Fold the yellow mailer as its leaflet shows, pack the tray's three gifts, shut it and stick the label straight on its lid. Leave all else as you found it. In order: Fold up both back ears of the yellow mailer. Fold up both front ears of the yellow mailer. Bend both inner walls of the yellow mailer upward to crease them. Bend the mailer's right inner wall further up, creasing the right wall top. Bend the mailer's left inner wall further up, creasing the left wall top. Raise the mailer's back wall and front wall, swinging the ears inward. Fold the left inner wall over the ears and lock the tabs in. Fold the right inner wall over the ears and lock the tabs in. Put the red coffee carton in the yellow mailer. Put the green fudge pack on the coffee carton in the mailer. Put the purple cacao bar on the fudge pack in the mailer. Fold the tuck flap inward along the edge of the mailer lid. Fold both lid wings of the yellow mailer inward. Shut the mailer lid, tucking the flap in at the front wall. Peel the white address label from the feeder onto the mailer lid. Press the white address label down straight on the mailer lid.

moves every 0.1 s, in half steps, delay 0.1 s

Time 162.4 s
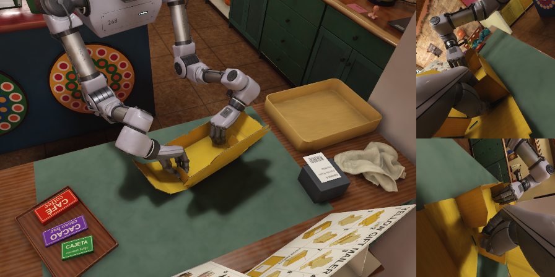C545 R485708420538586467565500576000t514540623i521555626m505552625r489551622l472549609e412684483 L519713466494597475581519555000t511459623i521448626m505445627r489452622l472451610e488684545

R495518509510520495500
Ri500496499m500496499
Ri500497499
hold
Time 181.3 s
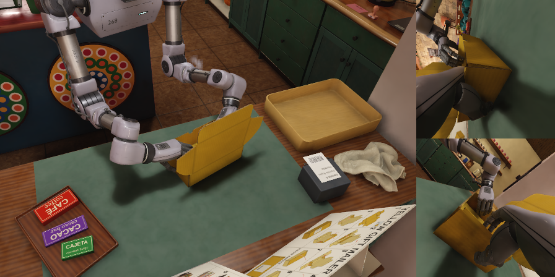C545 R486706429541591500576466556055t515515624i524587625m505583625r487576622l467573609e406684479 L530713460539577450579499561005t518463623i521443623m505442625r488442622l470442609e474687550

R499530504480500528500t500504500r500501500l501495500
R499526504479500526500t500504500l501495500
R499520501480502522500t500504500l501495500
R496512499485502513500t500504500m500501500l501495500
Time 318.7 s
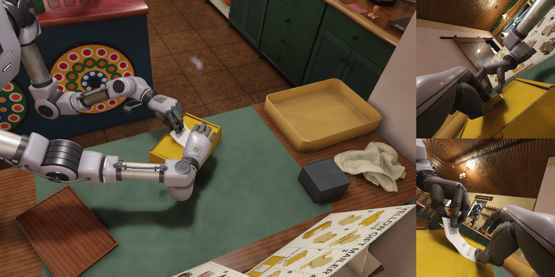C545 R500691445519556581526418551046t517519624i523579625m505579626r486579621l465580610e413656388 L482690454554575463441565547000t515464624i521449626m505450625r488457556l472460551e364691485

Rt496482500 L472500515t500510500i502483498m500487500r500501505l501502505
Rt494482500 L470500518t500513500i501486499m500487500r500501505l501502505
Rt494481500 L470498518t500512501i501494501m500492501r500501506l500501505
Rt493481500 L478498512t499509500i500500501r500501505l500500504
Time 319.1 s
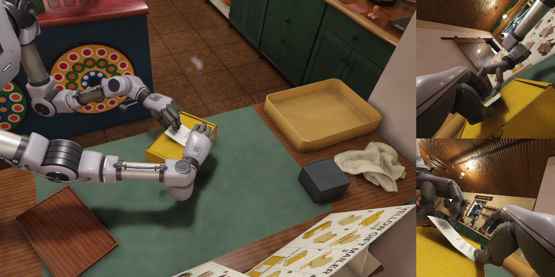C545 R500690446519556581526418551047t516517624i523579625m505579626r486579621l465580610e413656388 L476690458555575463441566547029t515478624i522433625m505435625r489459563l473462557e359691489

Rt494480500 Lr500501504
hold
Rt495479499 Lt500499500
hold
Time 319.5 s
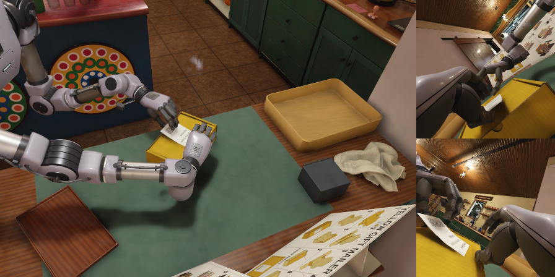C545 R500690445519556581526418551047t514517625i523579625m505579626r486579621l465580610e413656388 L476690458555575463441566547031t515480624i522434625m505435625r489460566l473462559e358691490

Rt497478498 Lt500497500
Lt500497500
Rt497477498 Lt500496501
hold
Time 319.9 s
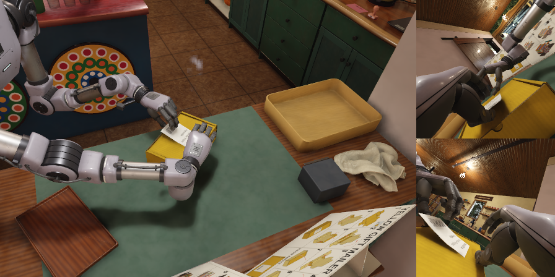C545 R501690446519556581526418551049t514516624i523579625m505579626r486579621l465580610e413656388 L476690458555575463441566547027t515477624i522434625m505435625r489460566l473462559e358691490

Rt497478499 Lt500497500
R491512498t498480499 Lt500498500
R491496498t498480498
R489484498501498501500t498481498
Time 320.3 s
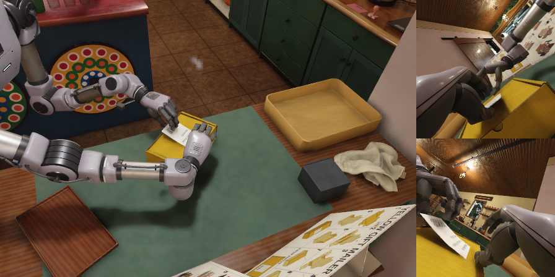C545 R500689445519556580526418551052t514512624i523579625m505579626r486579621l465580610e412658389 L476690458555575463441566547024t515474625i522434625m505435625r489460566l473462559e358691490

R479484505501490501500t499485498 L503502497
R472492510500486500500t500494499 L508500494
R479498508500490500500t502501499 L512500492
Rt502506499 L512502492t500501500
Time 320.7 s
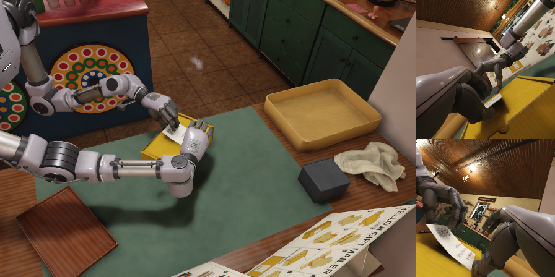C545 R496687447513556581523418553064t512500622i523579625m505579626r486579621l465580610e410660390 L477690457554575463441565547025t515475625i522434625m505435625r489460566l473462559e360691489

Rt503507500 L514502491
Rt502509502 L512500492
Rt501509502 L507500495t500500499
hold
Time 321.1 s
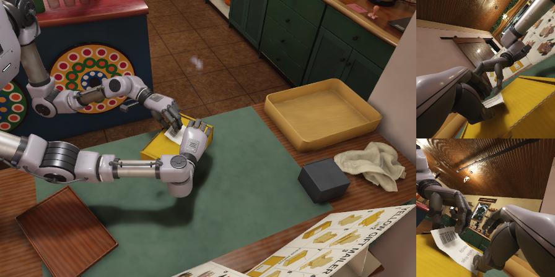C545 R496687447513556582523418553054t515511624i523579625m505579626r486579621l465580610e410660390 L479691456554575463441565547025t515475624i522434625m505435625r489460566l473462559e362691487

Rt500503501
hold
hold
R496498502 L496500499496500502500
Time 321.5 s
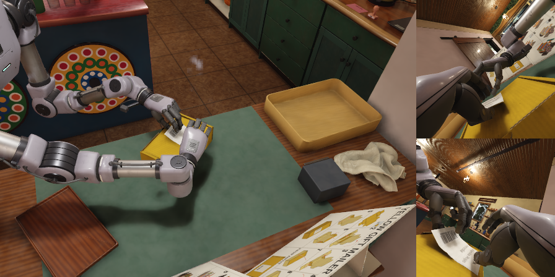C545 R496687447513556582523418553051t515514625i523579625m505579626r486579621l465580610e410660390 L479691456554575463441566547025t515474624i522434625m505435625r489460566l473462559e362691487

R490498505500502500500 L493500496493498505500t500500501
R486498506 L490502496490498505500
R487500505500502500500 L491502495489498506500
R493498502500502500500 L493502496489498506500
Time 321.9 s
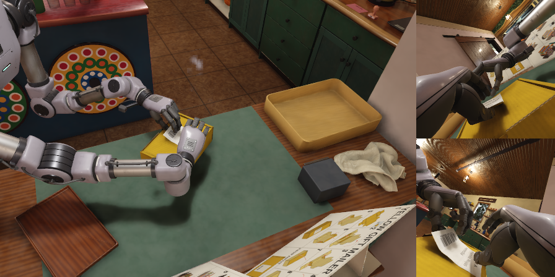C545 R493687448514556582523418552051t515514625i523579625m505579626r486579621l465580610e406664392 L477691454552575458438566542025t515475625i522434625m505435625r489460566l473462559e360691487

L493500496490496505500
R500500500 L494500497494498503500
hold
hold
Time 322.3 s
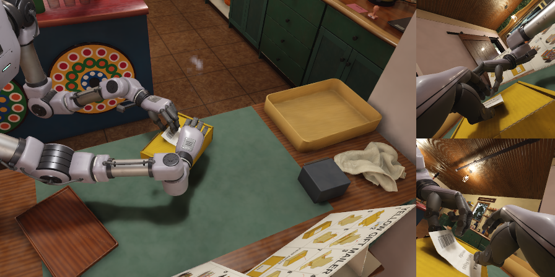C545 R493687448514556581524418552051t515514625i523579625m505579626r486579621l465580610e405664392 L476691454551574456436567539025t515475625i522434625m505435625r489460566l473462559e359691486

Lt500501500
hold
R500502500
R497508503 L500500500496500502500t500500499
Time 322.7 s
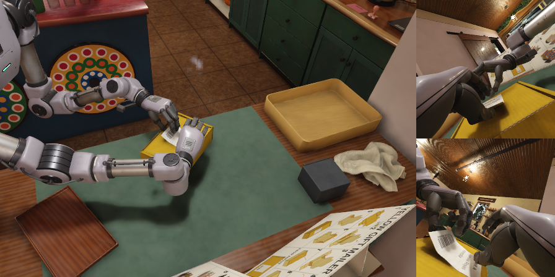C545 R493687448514556582524418552051t515514625i523579625m505579626r486579621l465580610e405664392 L476691454551574457436567539026t515475625i522434625m505435625r489460566l473462559e359691486

R495516506 L499500501493498505500
R496520504
R499520501
R501518499
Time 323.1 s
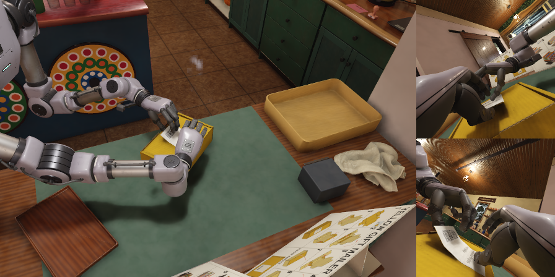C545 R493690448514556582524418552049t515516625i523579625m505579626r486579621l465580610e405664392 L476691454550574455434566536025t515475624i522434625m505435625r489460566l473462559e359691487

R500520500
R497522500
R496522499t499492500 Lt500499501
Rt498487501 Lt501499501
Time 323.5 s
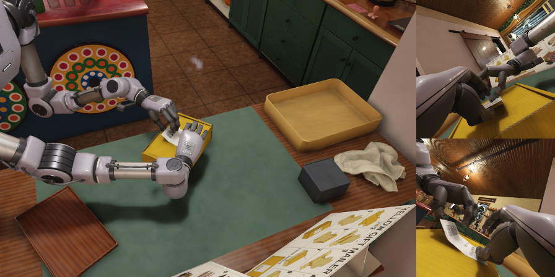C545 R493692448514556582523418552038t517526623i523579625m505579626r486579621l465580610e407663391 L476691454550574455435566536025t514475624i522434625m505435625r489460566l473462559e359691487

Rt497483501
R496512502t496481501
Rt496478501
Rt495476501
Rt495474501
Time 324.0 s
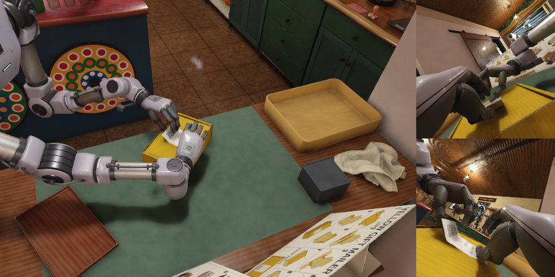C545 R493692448514556581524418552040t517525623i523579625m505579626r486579621l465580610e407663391 L476691454550574455435566536025t515474625i522434625m505435625r489460566l473462559e359691487

Rt494473500
Rt494471500
R494520500t494470499 L496502499500500503500
R493526499t494469499 L494504500503500508500
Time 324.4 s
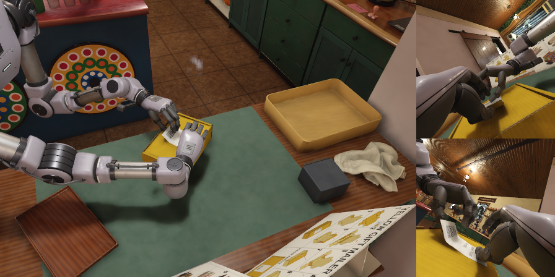C545 R494692448514556582523418552042t517522624i523579625m505579626r486579621l465580610e407663391 L476691454549574455434566536025t515474625i522434625m505435625r489460566l473462559e359691487

R493528499t494468498 L494504500505500513500
Rt493466497 L493506502506500514500t501501500
Rt492464497 L492506503508500515500
Rt492466497 L489504503508500515500
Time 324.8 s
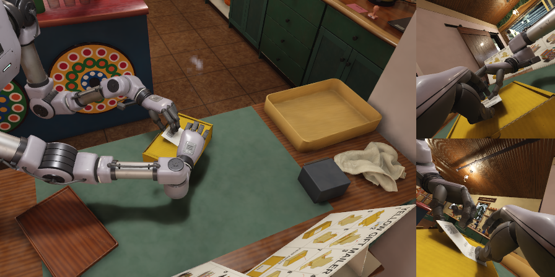C545 R494691448514556581523418552042t518522624i523579625m505579626r486579621l465580610e407662391 L476692454543579457429559539024t515474625i522434625m505435625r489460566l473462559e361691484

Rt492468497 L487500505508500515500t500503500
Rt494469497 L489500503506500514500t499500500
Rt494471497 L493502502505500513500t499498500
Rt495473498 Lt500497500
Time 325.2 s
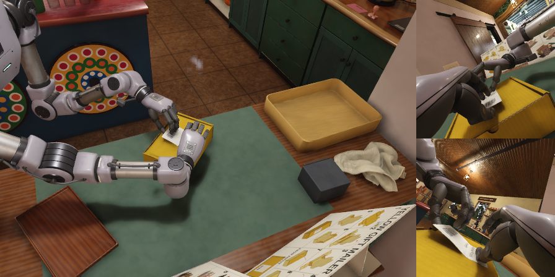C545 R494691448514557581523418553042t516522624i523579625m505579626r486579621l465580610e407662391 L474692455535585461424550541025t515475625i522434625m505435625r489460566l473462559e363691482

Rt495475498 Lt500497500
Rt495478498
Rt496479498 L494500500
Rt496480498
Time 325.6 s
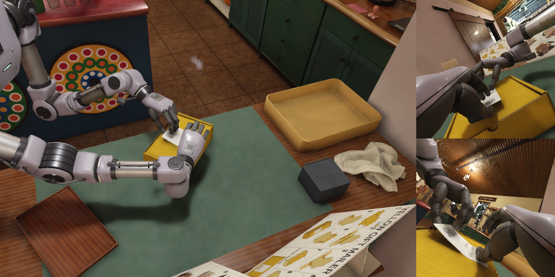C545 R494692448514557581524419553041t516524623i523579625m505579626r486579621l465580610e407662391 L474692455533586462423548542022t515472625i522434625m505435625r489460566l473462559e364691482

hold
hold
hold
L494502500
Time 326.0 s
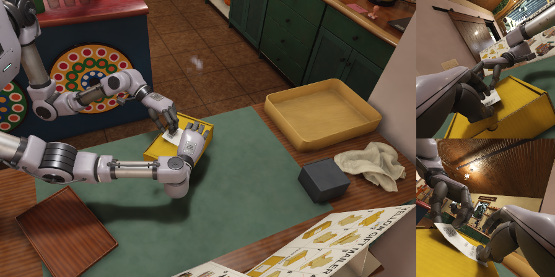C545 R494692448514557581524419554038t516526622i523579625m505579626r486579621l465580610e407662391 L473692455533586462423548542022t515471625i522434625m505435625r489460566l473462559e364691482

hold
Rt496477500
hold
hold
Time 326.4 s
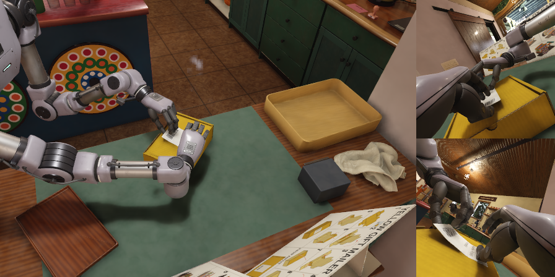C545 R494692448514557581524419554039t516526622i523579625m505579626r486579621l465580610e407662391 L473692455533586462423548541022t515471625i522434625m505435625r489460566l473462559e363691482

R487522499 L492500503501500496500
R487520499 L486500506500500492500
R487518499t497478499 L482500508498500490500
R487516499 L483500506498500490500
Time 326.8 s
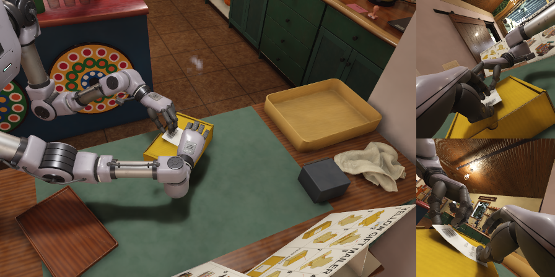C545 R494692448514557581524419553040t515524622i523579625m505579626r486579621l465580610e407663391 L472692456537585462425551541022t515471625i522434625m505435625r489460566l473462559e360691484

L483500506498500490500
L485500505500500492500
Rt499480500 L489500503500500494500
L494502500
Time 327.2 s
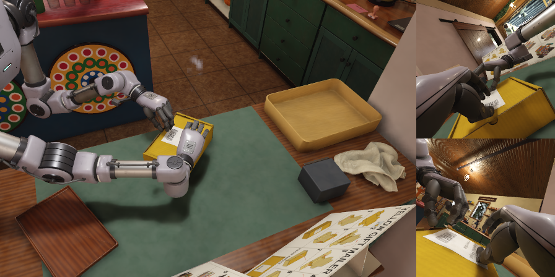C545 R494691449514557581523419553041t515523621i523579625m505579626r486579621l465580610e407663392 L470691458542582461428556541022t515471625i522434625m505435625r489460566l473462559e356691486

Rt500480500
hold
Rt500480500
Rt500480500
